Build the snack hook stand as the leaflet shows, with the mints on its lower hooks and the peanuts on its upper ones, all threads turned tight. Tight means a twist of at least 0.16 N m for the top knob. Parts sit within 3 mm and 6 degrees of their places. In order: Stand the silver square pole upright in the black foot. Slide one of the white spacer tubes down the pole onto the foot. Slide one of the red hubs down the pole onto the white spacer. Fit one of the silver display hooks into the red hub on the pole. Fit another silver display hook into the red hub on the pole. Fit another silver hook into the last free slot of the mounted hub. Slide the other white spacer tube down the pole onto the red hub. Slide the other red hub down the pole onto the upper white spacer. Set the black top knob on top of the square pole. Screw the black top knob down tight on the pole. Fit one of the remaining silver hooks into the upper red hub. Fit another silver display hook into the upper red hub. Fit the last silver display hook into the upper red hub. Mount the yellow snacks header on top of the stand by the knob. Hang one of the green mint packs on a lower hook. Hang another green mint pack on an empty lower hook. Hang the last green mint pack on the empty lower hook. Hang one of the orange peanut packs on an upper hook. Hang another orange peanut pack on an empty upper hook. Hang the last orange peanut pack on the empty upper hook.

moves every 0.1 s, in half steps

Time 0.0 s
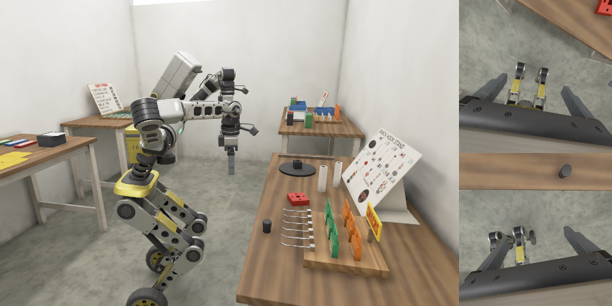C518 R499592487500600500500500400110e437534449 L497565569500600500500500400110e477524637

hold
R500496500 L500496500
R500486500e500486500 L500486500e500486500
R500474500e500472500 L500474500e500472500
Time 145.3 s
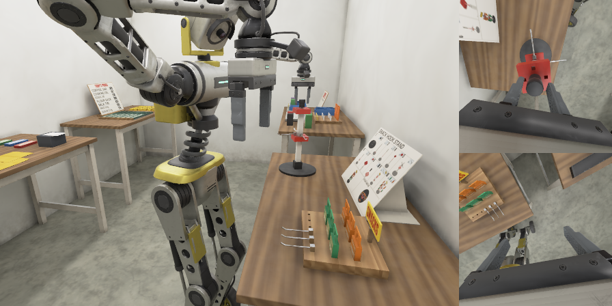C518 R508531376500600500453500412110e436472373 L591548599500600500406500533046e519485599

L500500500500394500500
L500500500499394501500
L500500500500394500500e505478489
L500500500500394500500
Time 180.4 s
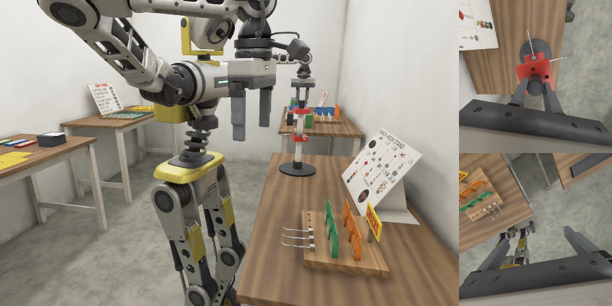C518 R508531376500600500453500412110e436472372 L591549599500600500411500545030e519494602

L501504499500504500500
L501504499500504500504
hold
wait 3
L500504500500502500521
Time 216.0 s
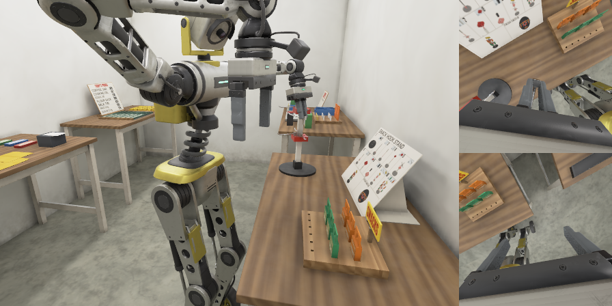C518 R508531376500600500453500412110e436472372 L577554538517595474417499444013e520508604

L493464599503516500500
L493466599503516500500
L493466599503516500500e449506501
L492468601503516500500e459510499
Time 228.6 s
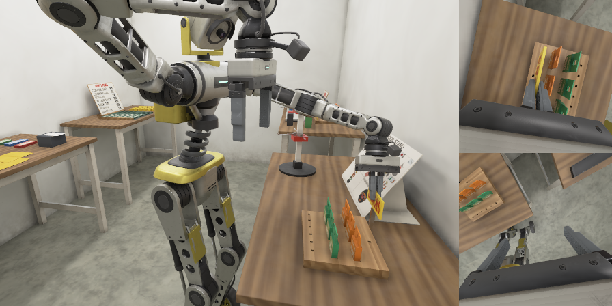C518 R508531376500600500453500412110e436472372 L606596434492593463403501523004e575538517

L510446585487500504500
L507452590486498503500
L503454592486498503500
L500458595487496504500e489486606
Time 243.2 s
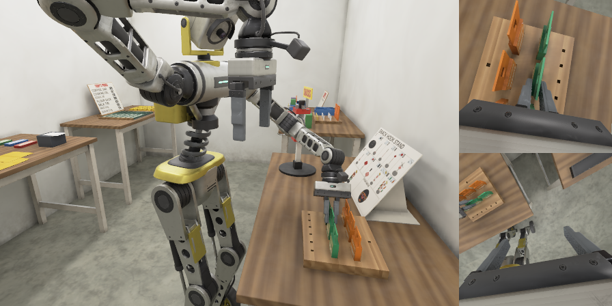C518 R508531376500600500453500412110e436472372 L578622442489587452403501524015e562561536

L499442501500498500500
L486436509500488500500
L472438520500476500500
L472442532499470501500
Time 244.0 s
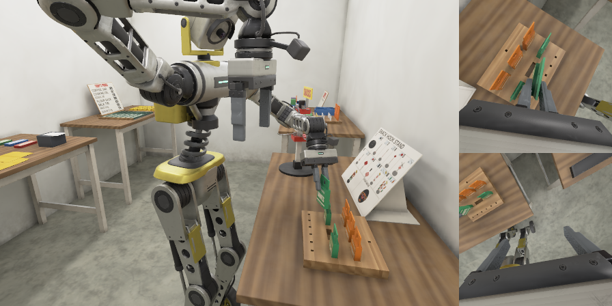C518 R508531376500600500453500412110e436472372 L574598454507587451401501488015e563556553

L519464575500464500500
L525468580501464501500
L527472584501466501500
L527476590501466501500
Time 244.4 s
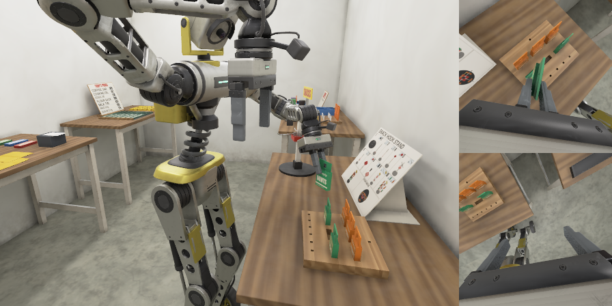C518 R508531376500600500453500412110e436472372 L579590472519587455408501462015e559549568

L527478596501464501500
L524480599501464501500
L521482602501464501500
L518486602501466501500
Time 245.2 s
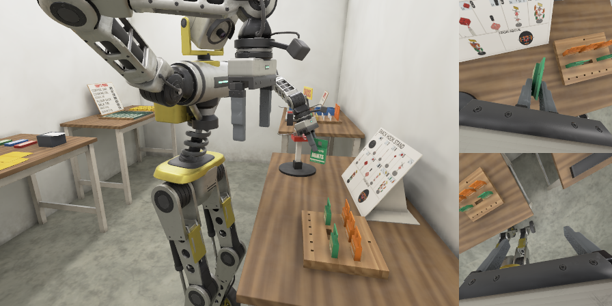C518 R508531376500600500453500412110e436472372 L587584516538588472441500420015e543509595

L502500605501464501500e453404511
L500506603503464500500
L499510602501464499500
L500516598500464500500
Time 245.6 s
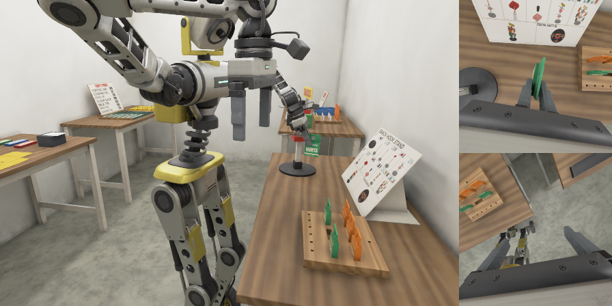C518 R508531376500600500453500412110e436472372 L587585539544589484464501407015e534492596

L501522593499464499500
L503532589500464497500
L507538582501466496500
L509536562501472496500
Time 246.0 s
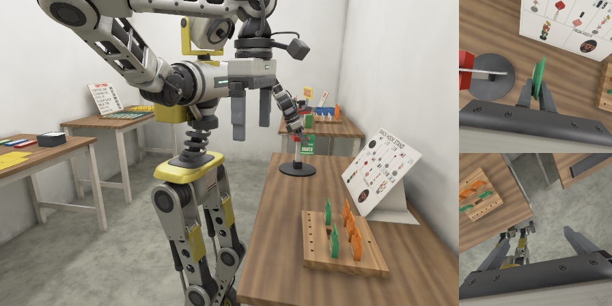C518 R508531376500600500453500412110e436472372 L588591558548588496490501400015e529490598

L508528541500480497500
L505514521500490497500
L502504507
hold
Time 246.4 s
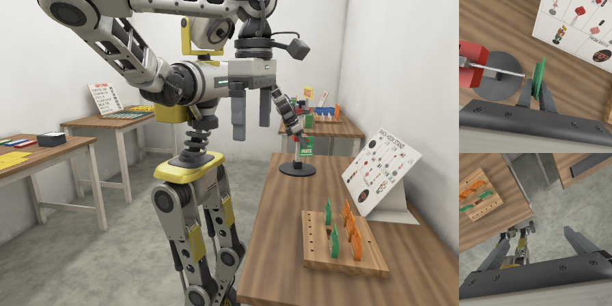C518 R508531376500600500453500412110e436472372 L589595564550587500499501400015e529493599

hold
hold
L502500510
L502500521
L500500525
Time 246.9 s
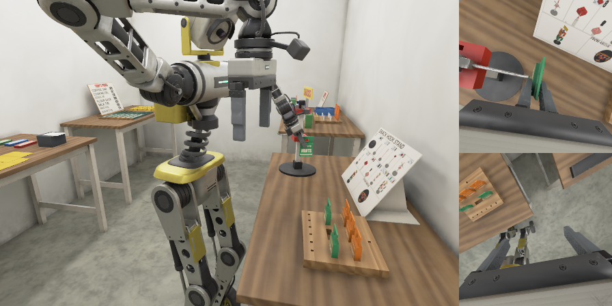C518 R508531376500600500453500412110e436472372 L589595565550587500499501400015e529492598

L502500524
L500500525
L499502527
L500504531
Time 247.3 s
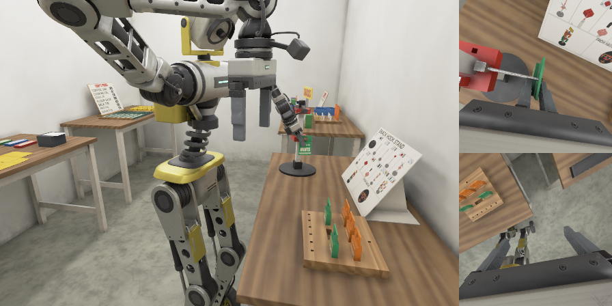C518 R508531376500600500453500412110e436472372 L589595572550587500499501400015e527490598

L500506534
L499506535
L500502531
L500500520
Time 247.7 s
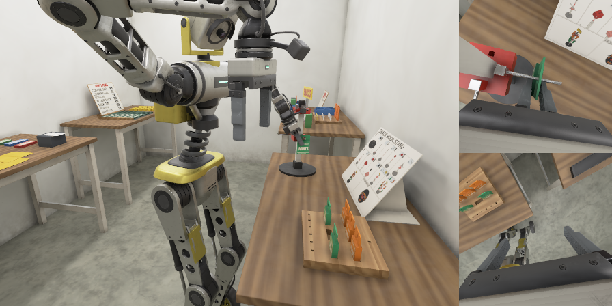C518 R508531376500600500453500412110e436472372 L589596579550587500499501400015e526489598

L500500508
hold
hold
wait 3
L500504500
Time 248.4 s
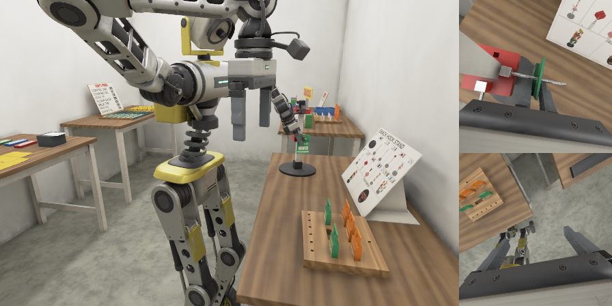C518 R508531376500600500453500412110e436472372 L589596580550587500499501400015e526489598

L500508497499500501500
hold
L500502500500500500521
hold
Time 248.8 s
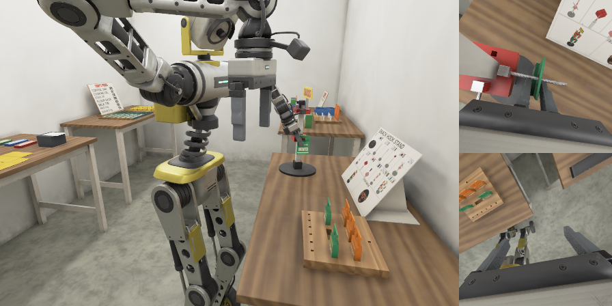C518 R508531376500600500453500412110e436472372 L589597580550587500499500400033e526490599

hold
hold
L499498499
L492488500
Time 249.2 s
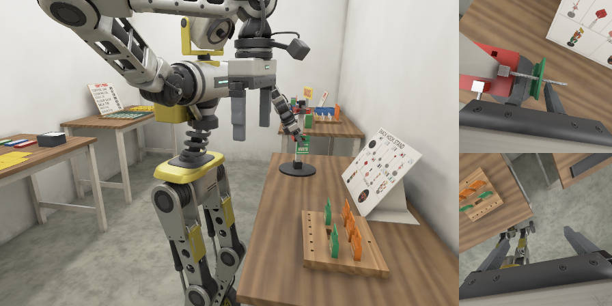C518 R508531376500600500453500412110e436472372 L589597580550587500499500400036e526490599

L484474502
L477458500
L469450498
L457460489500510500500
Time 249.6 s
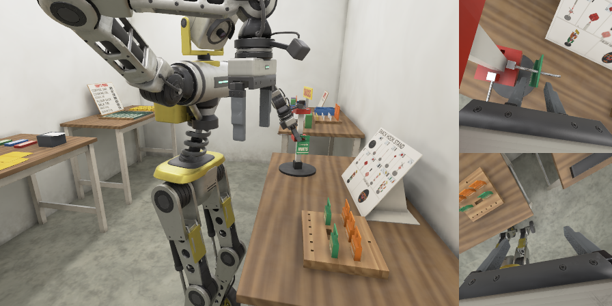C518 R508531376500600500453500412110e436472372 L584589580550587500499500400036e521481597

L449478478499520499500
L447500463499528496500
L450516446500534497500
L457528427499538499500
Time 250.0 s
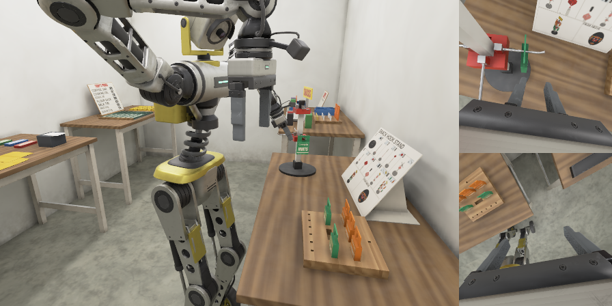C518 R508531376500600500453500412110e436472372 L574587574551586492483500401036e511481598

L466534414499538499500
L479536404499536499500
L490536398500534500500
L498534395500530500500
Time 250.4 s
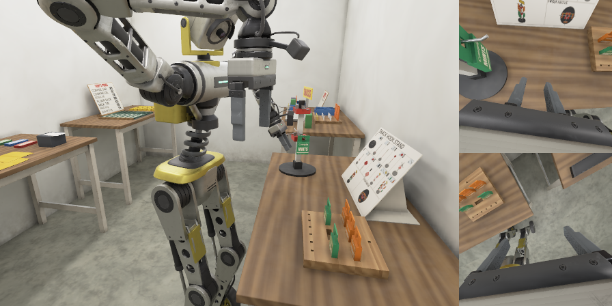C518 R508531376500600500453500412110e436472372 L568595554547585477457500410036e517492601

L503530394500528500500
L507526392500528500500
L511520394501528501500
L514514394501528501500
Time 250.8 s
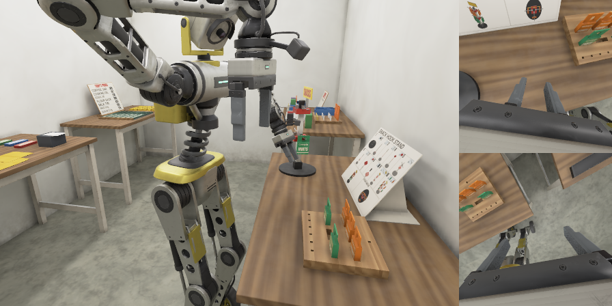C518 R508531376500600500453500412110e436472372 L569601531541585468438500422036e535507599

L515510392499530501500
L517506394499530501500
L517502394501530501500
L515498392503532500500
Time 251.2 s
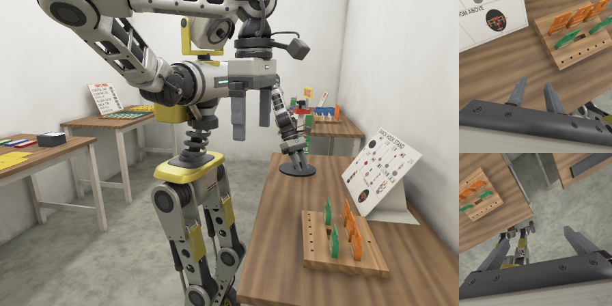C518 R508531376500600500453500412110e436472372 L572603508532586460422500437036e549522591

L513496392500532500500
L510494392500534500500
L508496391500536500500e560536421
L507498392500536500500e557528416
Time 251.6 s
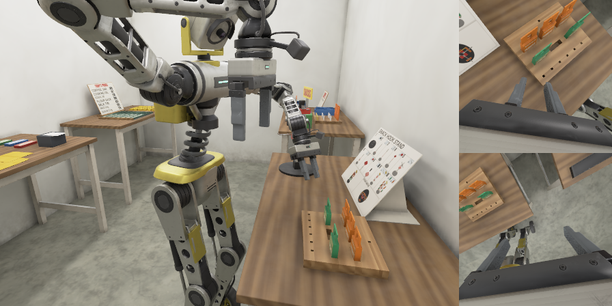C518 R508531376500600500453500412110e436472373 L575602481519586453407500462036e562533575

L504502392500536500500e551524410
L501506392500536500500
L503510394501536499500
L501518395500536500500
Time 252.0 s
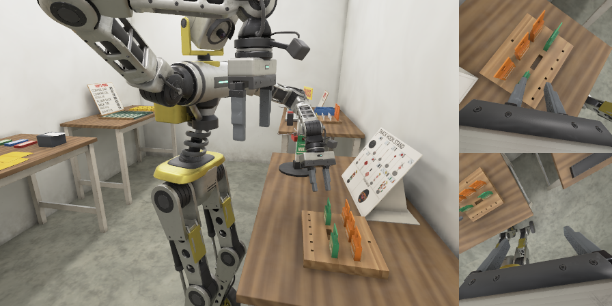C518 R508531376500600500453500412110e436472373 L575603460507587450401500485036e572538554

L500524397500536500500
L499530398499534499500
L499534404499532499500
L499532424499526499500
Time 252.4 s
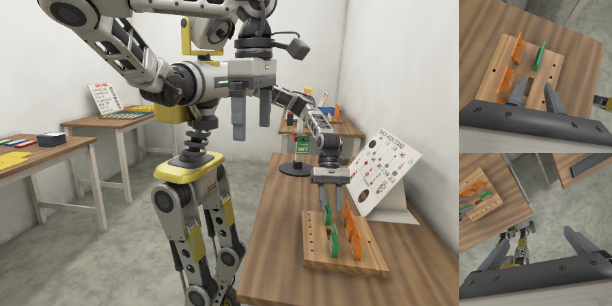C518 R508531376500600500453500412110e436472373 L575610435492587451401500515036e574542531

L499524446499518499500
L501512473500508500500
L501504493
hold
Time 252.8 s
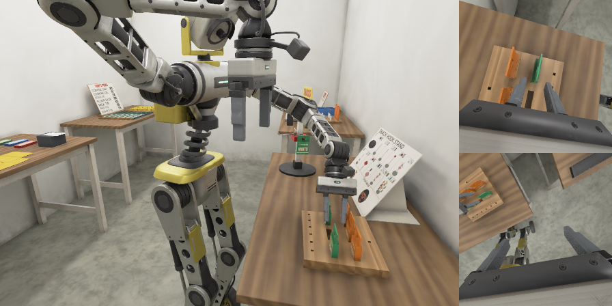C518 R508531376500600500453500412110e436472373 L575613427488587451403500523036e573545523

hold
hold
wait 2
L498520490
L494538480e488514472
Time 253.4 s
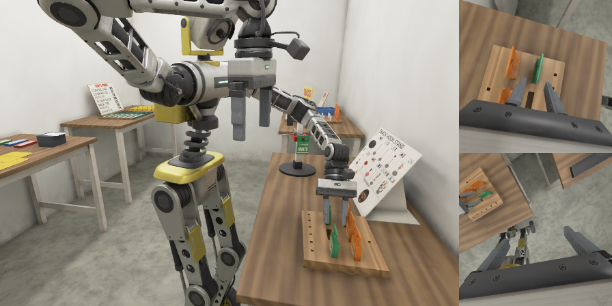C518 R508531376500600500453500412110e436472372 L575616426488587451403500523036e572546522

L491544477e487516468
L495538479
L496532485
L497522486500500497500
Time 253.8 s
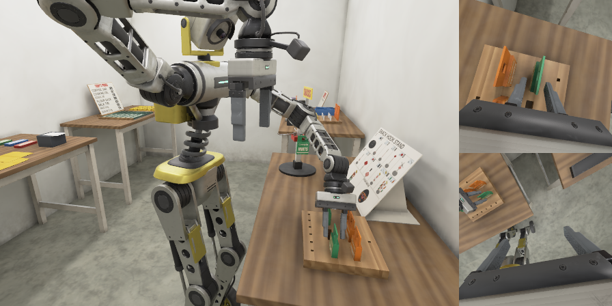C518 R508531376500600500453500412110e436472373 L574624422488587451403500523036e569549515

L498514490
L499508496
L500504500
hold
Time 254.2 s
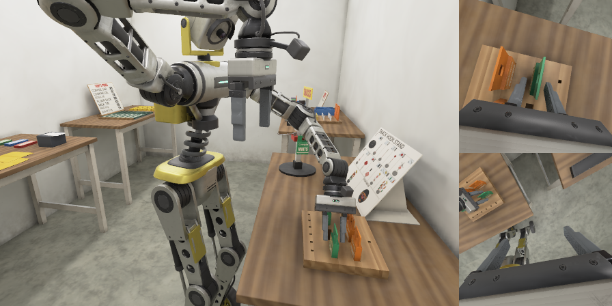C518 R508531376500600500453500412110e436472373 L573625421489587451403501523036e568550514

hold
L501500499500500500497
L501500499500500500496
hold
L500500500500500500497
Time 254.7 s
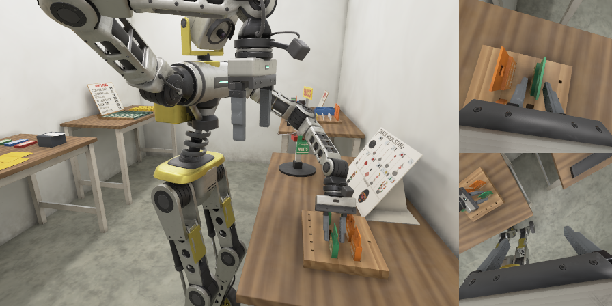C518 R508531376500600500453500412110e436472373 L574625421489587451403501523032e568550513

hold
L500500500500500500497
hold
L500500500499500501497
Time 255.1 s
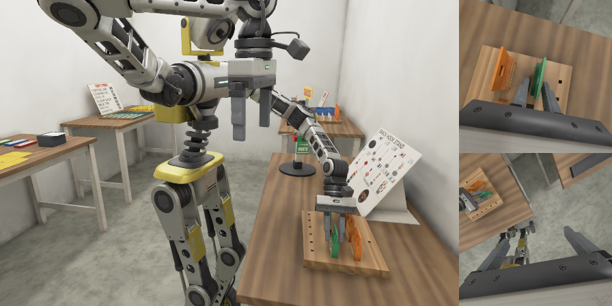C518 R508531376500600500453500412110e436472373 L574625421489587451403501523026e568550513

hold
L500500500500500500497
hold
L500500500500500500497
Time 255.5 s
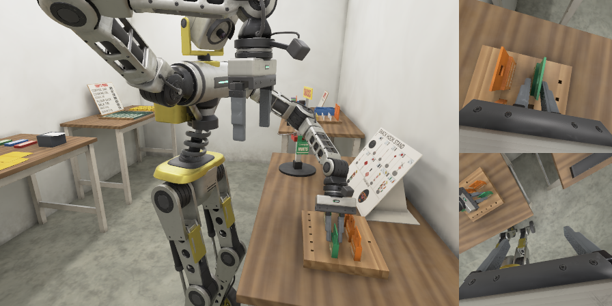C518 R508531376500600500453500412110e436472373 L574625421489586451403500523020e568551514

L500500500
L500500500500500500497
hold
hold
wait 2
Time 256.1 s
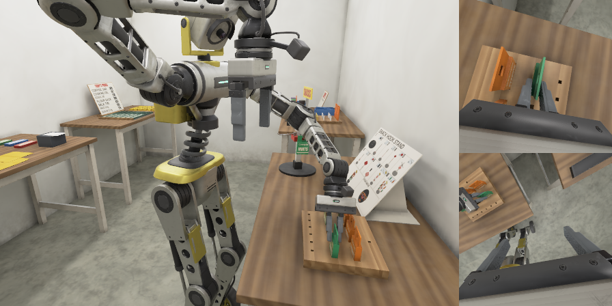C518 R508531376500600500453500412110e436472373 L574625421489586451403500523016e568551514

L500486500
L499470501
L501452501
L499442507
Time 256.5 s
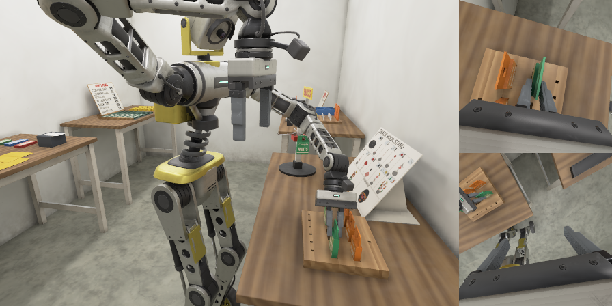C518 R508531376500600500453500412110e436472373 L573620421489586451403500523016e570548515

L488448538
L477464575503498500500
L476472597e518472593
L477472601503498500500
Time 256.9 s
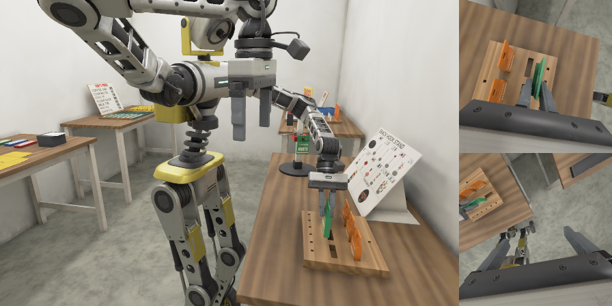C518 R508531376500600500453500412110e436472373 L570611432490587452402501522016e575542531

L482472602
L487474602503496500500
L492474603
L494472603503496500500
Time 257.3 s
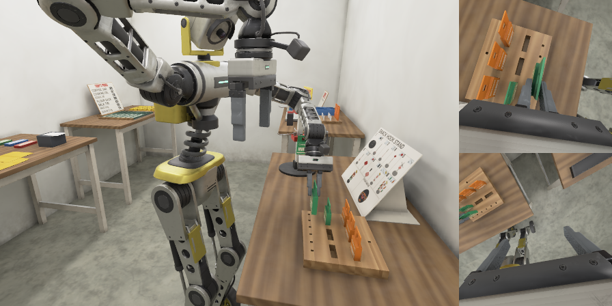C518 R508531376500600500453500412110e436472372 L567605454492588453402501519016e573536552

L497474603503496500500
L500474603503496500500
L502476605504496501500
L500478603503496500500
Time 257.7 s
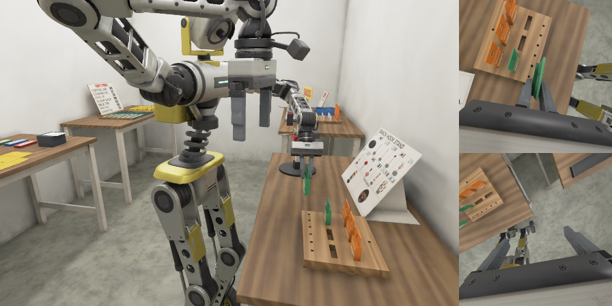C518 R508531376500600500453500412110e436472372 L567598480493589454401501516016e565528574

L497480603501494501500
L494480603501494501500
L492482603503496500500
L489484603503496500500
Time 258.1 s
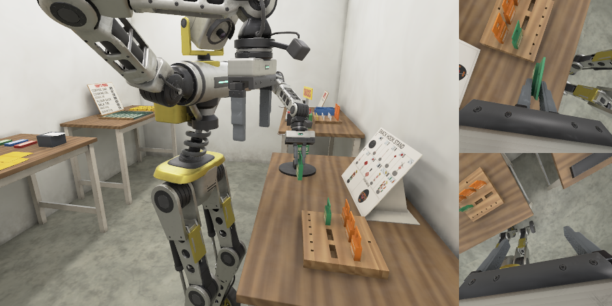C518 R508531376500600500453500412110e436472372 L566594502495589455401501512016e549518591

L485488605503494500500
L480490604503494500500e404454544
L477492604503494500500
L473492602501494501500
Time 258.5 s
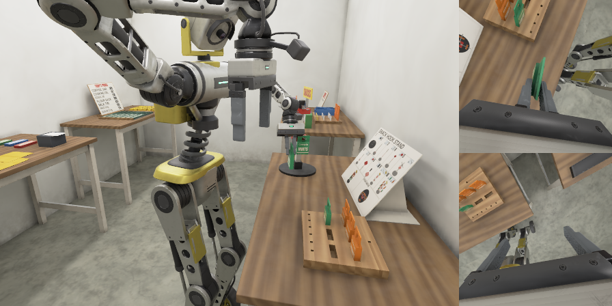C518 R508531376500600500453500412110e436473373 L562591525498590457400501507016e528507602

L470496602501496501500
L469498601500496500500
L467500599500496500500e408474503
L467502599501496499500
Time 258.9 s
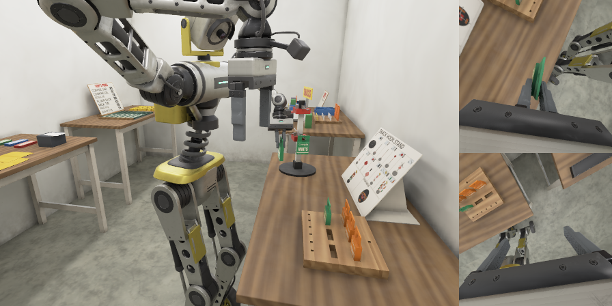C518 R508530376500600500453500412110e436472373 L555590547499590457400500503015e507498604

L467504599500498500500
L469506601500498500500
L472506601499498499500
L476508602497498500500
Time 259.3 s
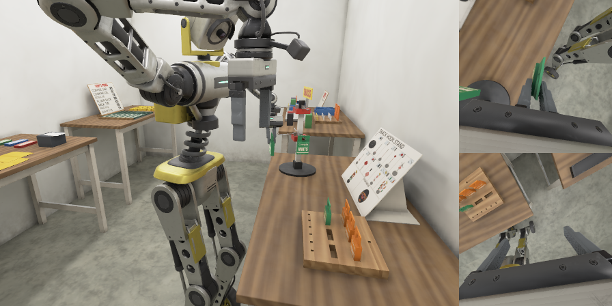C518 R508531376500600500453500412110e436472373 L549591567500590456400501501015e492497602

L486510603497498500500
L499514602496500501500
L520514597494500500500
L541514587494502500500
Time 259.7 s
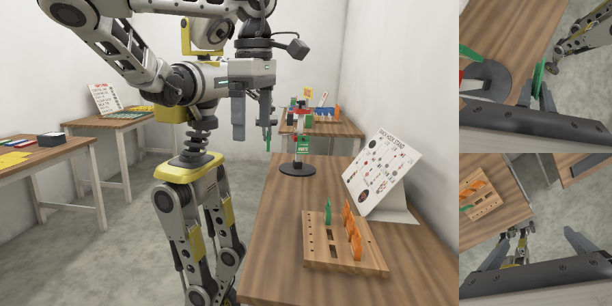C518 R508531376500600500453500412110e436472373 L548594591501588452400501500015e491503603

L548512563494502500500
L544508538
L526502517
L509500506
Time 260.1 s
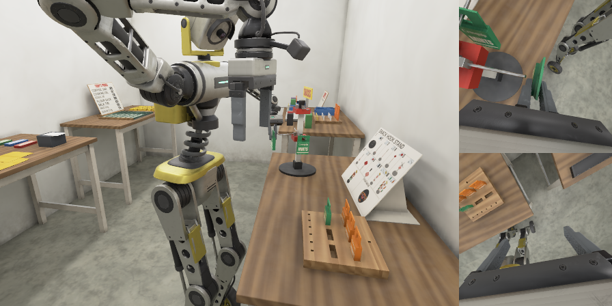C518 R508531376500600500453500412110e436472373 L556596601500586449400501501015e500509605

hold
L500500500500500500500
L500500500
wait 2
L507498498
L516496498499500501500
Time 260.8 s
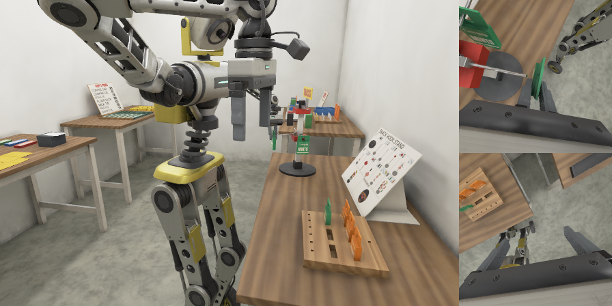C518 R508531376500600500453500412110e436472373 L557596601500586450400501501015e501509605

L520498500
L523500500
L525502500
L528502500
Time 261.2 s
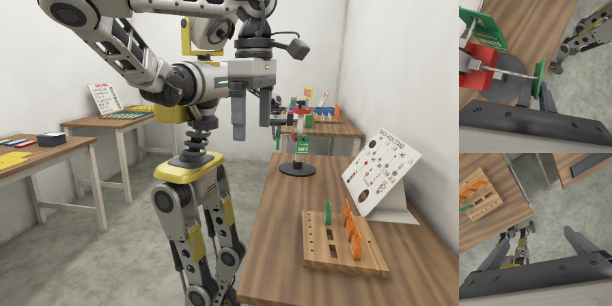C518 R508531376500600500453500412110e436472373 L562595601500586449400500501015e505510605

L531504500
L534506500
L533506501
L530504501
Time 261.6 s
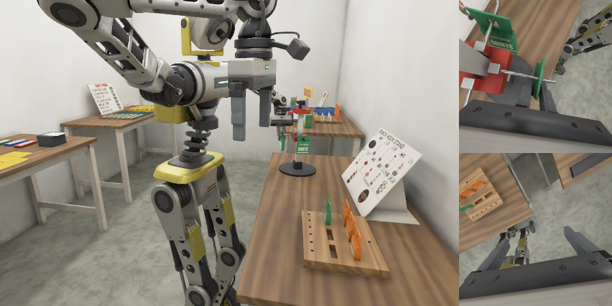C518 R508531376500600500453500412110e436472373 L568596601500586449400500501015e512512605

L520502500
L508500500
L503500500
hold
